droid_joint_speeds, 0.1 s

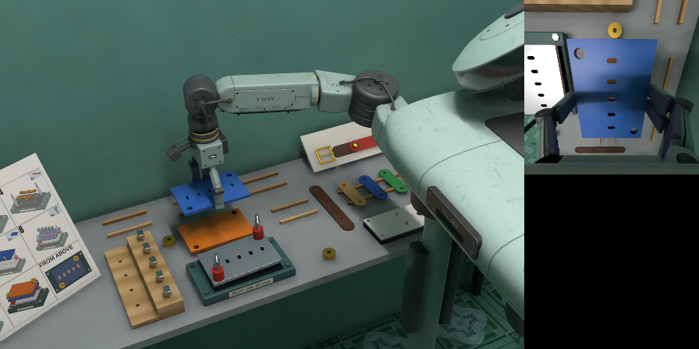R joints 2 105 -86 84 -76 94 -14, 654 375 898, 1 1 -100, 99 13 1, 104. Torso joints 593. Base. Camera -557 571 1774, 80 -21 -57, -29 -96 -5

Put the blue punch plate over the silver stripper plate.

[0.18, 0.17, 0.23, 0.82, 0.25, -0.02, 0.69, 0.25, 0.003, 0.000, 0.000, 0.00]
